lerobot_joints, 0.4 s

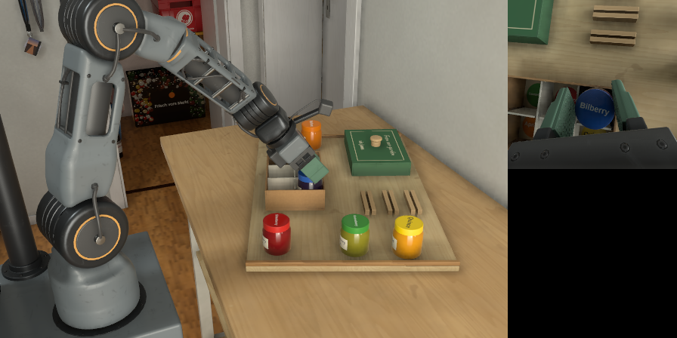R joints -19 10 123 123 -20 77, 518 102 95, 62 -9 -78, -14 -99 0, 47. Torso joints 397. Camera 77 -798 613, 29 84 -46, 94 -35 -4
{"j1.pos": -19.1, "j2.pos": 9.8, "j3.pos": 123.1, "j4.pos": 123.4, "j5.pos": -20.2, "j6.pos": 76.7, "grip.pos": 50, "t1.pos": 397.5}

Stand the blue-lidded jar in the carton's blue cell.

{"j1.pos": -19.1, "j2.pos": 10.7, "j3.pos": 123.7, "j4.pos": 119.8, "j5.pos": -19.3, "j6.pos": 80.6, "grip.pos": 61, "t1.pos": 397.5}
